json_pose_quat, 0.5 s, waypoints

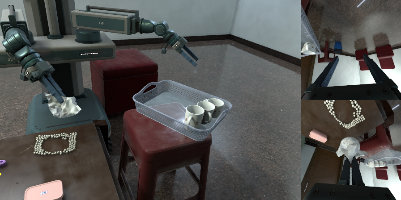R 598 -14 192, 57 47 -67, -64 77 0, 4. L 421 642 210, 49 63 -60, -79 62 0, 80. Camera 1320 -9 584, -79 36 -50, 39 92 6
{"right": {"position": [0.598, -0.014, 0.192], "rotation": [0.380, -0.311, 0.860, 0.138], "gripper": 0.004}, "left": {"position": [0.421, 0.642, 0.210], "rotation": [0.401, -0.391, 0.805, 0.196], "gripper": 0.080}}

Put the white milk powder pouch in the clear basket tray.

{"right": {"position": [0.598, 0.188, 0.209], "rotation": [0.412, -0.333, 0.832, 0.163], "gripper": 0.006}, "left": {"rotation": [0.400, -0.391, 0.805, 0.195]}}
